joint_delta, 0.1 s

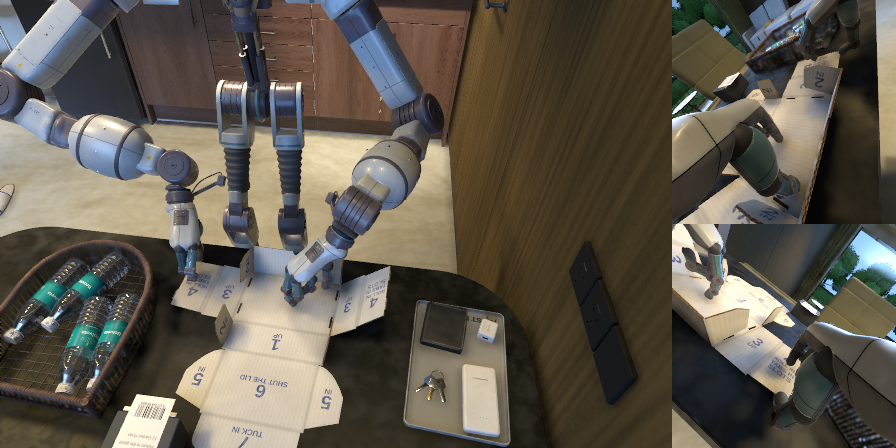R joints 60 44 -94 119 -6 -68 88, 535 -60 23, 20 3 -98, 97 15 20, 33, tips 24 21 137, 24 94 138, 8 54 93. L joints 23 37 -19 103 57 -65 -32, 585 226 22, -1 0 -100, -61 80 0, 45, tips 21 -12 154, 21 -102 154, 8 -54 91. Torso joints 537. Base. Camera 1260 336 910, -72 -5 -70, -7 100 0

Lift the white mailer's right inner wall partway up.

R505509500520464511494499t499501500i500500500m500500501 L496496497486502511486502t499501500i501498500m500500500 T499
